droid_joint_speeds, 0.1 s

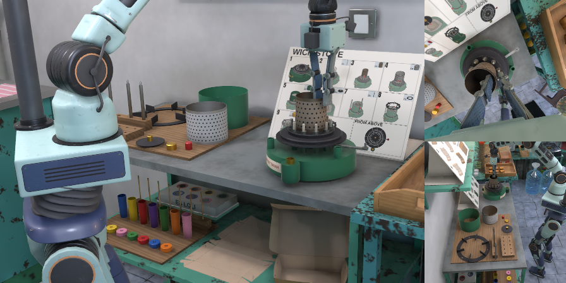R joints -22 42 -28 76 20 66 -31, 619 48 1060, 1 0 -100, 38 -92 0, 18. Torso joints 427. Base. Camera -43 -1182 1408, 27 91 -31, 95 -30 -5

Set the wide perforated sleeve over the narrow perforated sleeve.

[-0.02, -0.20, -0.03, -0.28, -0.12, 0.45, 0.13, 0.87, 0.000, 0.000, 0.000, 0.00]
